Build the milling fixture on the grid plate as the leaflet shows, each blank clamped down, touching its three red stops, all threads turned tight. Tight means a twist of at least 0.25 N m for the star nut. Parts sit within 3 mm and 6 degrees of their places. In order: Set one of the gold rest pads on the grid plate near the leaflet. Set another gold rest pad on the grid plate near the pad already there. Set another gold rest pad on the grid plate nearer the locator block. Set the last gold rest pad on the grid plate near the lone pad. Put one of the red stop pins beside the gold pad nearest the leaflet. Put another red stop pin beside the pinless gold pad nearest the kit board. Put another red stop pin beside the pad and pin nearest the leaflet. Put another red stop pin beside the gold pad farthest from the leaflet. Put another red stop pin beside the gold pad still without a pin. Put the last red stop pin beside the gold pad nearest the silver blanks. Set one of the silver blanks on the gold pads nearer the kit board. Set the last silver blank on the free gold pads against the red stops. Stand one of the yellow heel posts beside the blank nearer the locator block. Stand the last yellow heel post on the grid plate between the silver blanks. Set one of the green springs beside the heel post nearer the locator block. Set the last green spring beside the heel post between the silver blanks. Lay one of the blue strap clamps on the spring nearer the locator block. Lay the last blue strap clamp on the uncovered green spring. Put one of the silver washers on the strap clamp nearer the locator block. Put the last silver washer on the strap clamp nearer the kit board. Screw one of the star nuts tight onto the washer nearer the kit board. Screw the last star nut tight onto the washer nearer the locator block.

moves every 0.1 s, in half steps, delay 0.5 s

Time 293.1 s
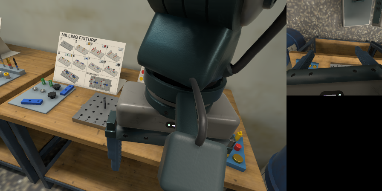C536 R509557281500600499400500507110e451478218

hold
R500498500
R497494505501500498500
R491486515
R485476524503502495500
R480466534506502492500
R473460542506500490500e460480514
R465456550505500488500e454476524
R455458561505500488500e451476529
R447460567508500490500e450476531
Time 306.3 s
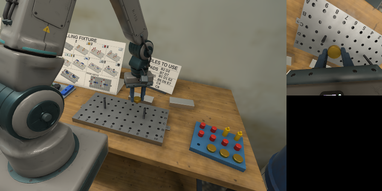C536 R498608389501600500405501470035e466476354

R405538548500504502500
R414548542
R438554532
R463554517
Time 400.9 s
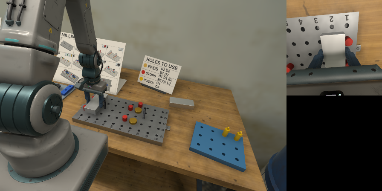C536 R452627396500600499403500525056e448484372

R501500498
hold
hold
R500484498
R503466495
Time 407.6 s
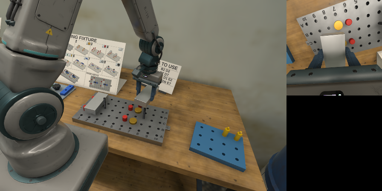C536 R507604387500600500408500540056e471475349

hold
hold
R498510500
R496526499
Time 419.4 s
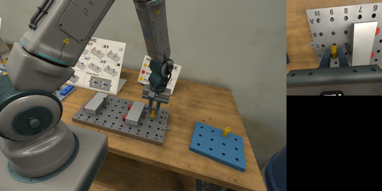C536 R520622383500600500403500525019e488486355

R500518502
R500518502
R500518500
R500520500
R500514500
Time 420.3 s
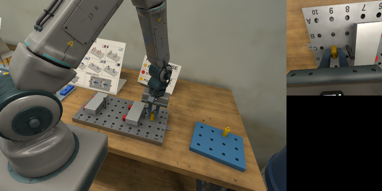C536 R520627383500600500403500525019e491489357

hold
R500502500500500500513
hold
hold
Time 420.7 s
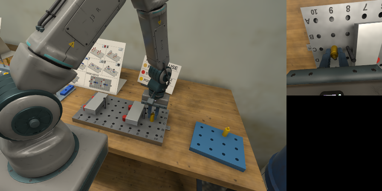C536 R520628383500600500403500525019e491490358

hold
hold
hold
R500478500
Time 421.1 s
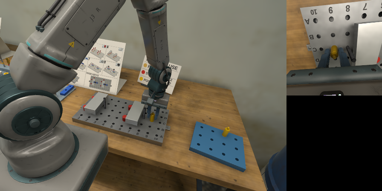C536 R520628383500600500403500526032e491490358

R502454500
R506430499
R516422496500498500500
R547428490
R577442485498498500500
R597460482498496500500
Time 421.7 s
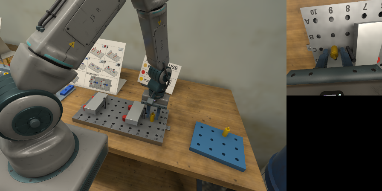C536 R520627383500600500403500526032e491489358

R603472485500496500500
R605482482500496500500
R605488482500496500500
R607492482500496500500
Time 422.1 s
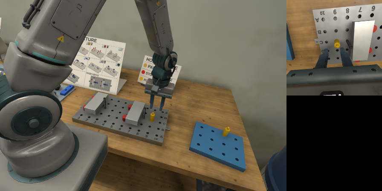C536 R524613383500600501403500525032e485482350

R607494482
R607498482500496498500
R605502482
R605508482501496498500
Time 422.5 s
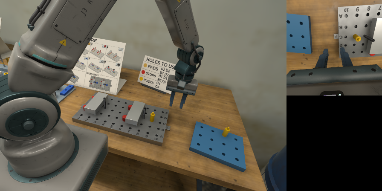C536 R545606379500600500403500522032e493485346

R605512482502496500500
R605518482500496500500
R600524481500496498500
R584534483
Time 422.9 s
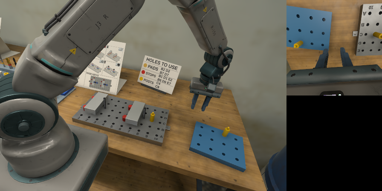C536 R567605376499600500402500520032e504493345

R561538489
R534538496
R512530499
R502516500
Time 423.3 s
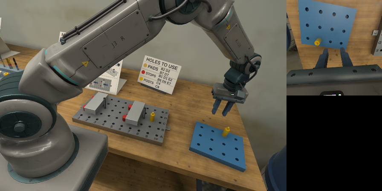C536 R589607372499600500401499517032e517507343

R500506500500498500500
hold
R498500500500500500500
hold
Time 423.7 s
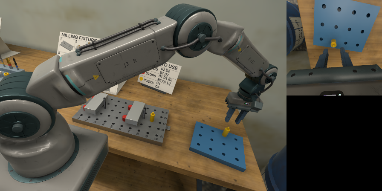C536 R602614370500600500401500516032e526522342

hold
R500518500
R500538498
R500548498
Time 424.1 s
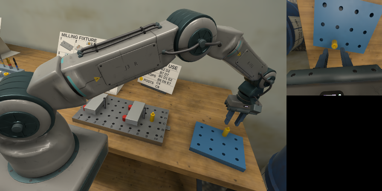C536 R603617370500600500401500515032e526524343

R500544498
R500538500
R500532500
R500520500
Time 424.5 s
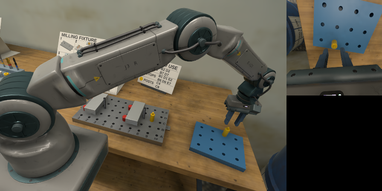C536 R603618370500600500401500515032e526524343

hold
hold
hold
hold
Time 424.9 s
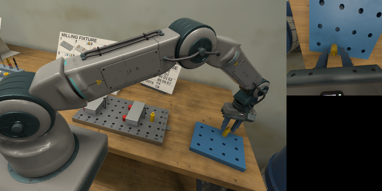C536 R602627369500600500401500515032e528529343

R500500500500500500477
hold
hold
hold
hold
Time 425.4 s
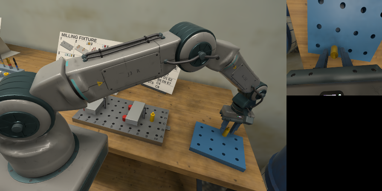C536 R603629369500600500401500515032e529530343

hold
R498478500
R492454502
R469436508500502500500
R439436513
R418442518500502500500
R404450520
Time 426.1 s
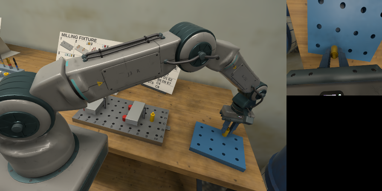C536 R603629369500600500401500515019e529530343

R398460521500502502500
R394466522
R394474522499502502500
R392476523498504500500
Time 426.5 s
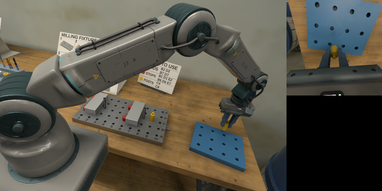C536 R596619371500600500401500516019e524518343

R392480523
R392480523
R392484523500502502500
R390488523
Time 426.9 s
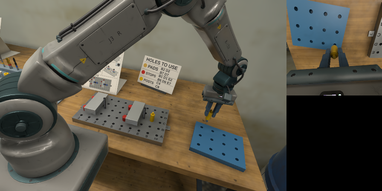C536 R576610375500600501401500517019e511500345

R390490523500502502500
R390492523500502500500
R392494523500504500500
R390498523
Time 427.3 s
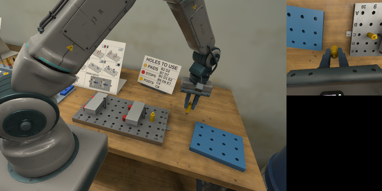C536 R554606379501600500402501519019e497488346

R390500523500502502500
R390504523499502502500
R392508523
R392512523500502500500
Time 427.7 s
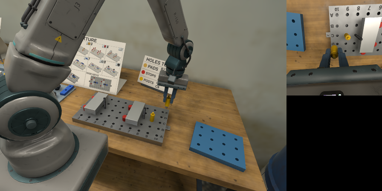C536 R531604384500600500402500521019e484480347

R392518523
R392526523500502502500
R398538521500504502500
R410548518
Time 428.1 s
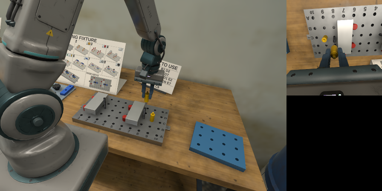C536 R508604388500600500403500523019e473475348

R435552514
R463552507
R486544503
R496532501
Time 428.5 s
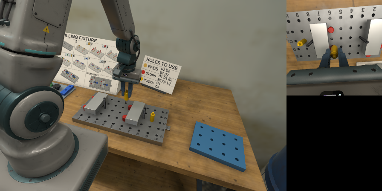C536 R486608393500600500403500524019e464474352

R500516500
hold
hold
hold
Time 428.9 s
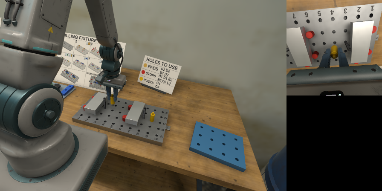C536 R472618396500600500403500525019e460479362

R502506500
R504514499
R504518499
R502518500
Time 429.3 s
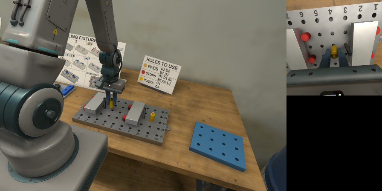C536 R472622396500600500403500525019e461482366

R500520500
R500520500
R500512500
hold
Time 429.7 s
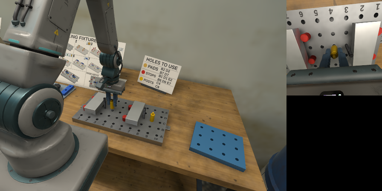C536 R472624396500600500403500525019e462482367

hold
R500502500500500500513
hold
hold
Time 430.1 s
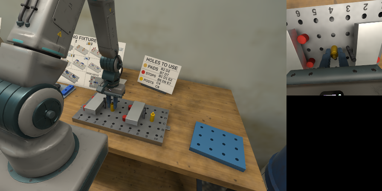C536 R472628396500600500403500525019e463485370

R500500500
hold
hold
R500478500
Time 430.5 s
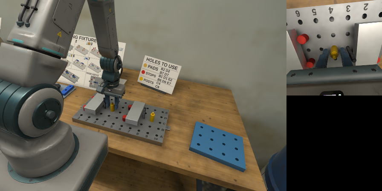C536 R472628396500600500403500525032e463486370

R498454500
R490430502
R478422510498496500500
R450432523498490500500
R422450536500484500500
R406468544500480500500
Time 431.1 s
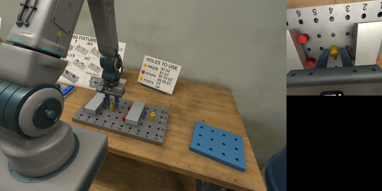C536 R472626396500600500403500525032e463485370

R402478545500480500500
R402484545500480500500
R400488545500480500500
R399492548500480502500
